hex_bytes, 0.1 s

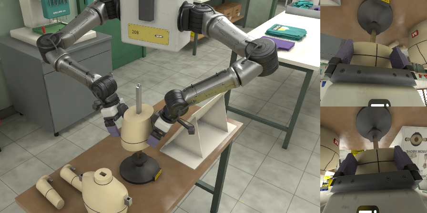R -131 670 922, 36 92 -14, 38 0 93, 94. L 10 670 873, -36 92 14, -37 0 -93, 94. Base. Camera 877, 2 53 85, 100 -3 0

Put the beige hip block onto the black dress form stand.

86C7FE8FD80080080000086A8018FC800800800000800800800
